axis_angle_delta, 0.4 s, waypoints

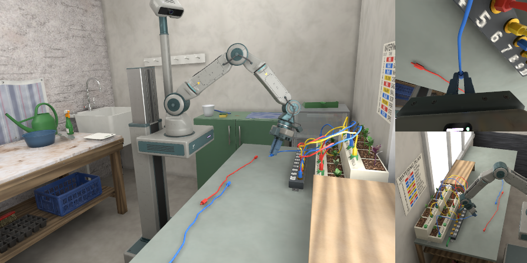R 536 51 73, -30 -30 -91, 70 -71 0, 12. Base. Camera 718 -1151 472, -42 88 -23, 91 42 -6

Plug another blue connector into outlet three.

position: 2.8 3.9 2.1; rotation: 0.54 -0.68 -0.50 26.3; gripper: 0.0
base: 0.0 0.0 0.0
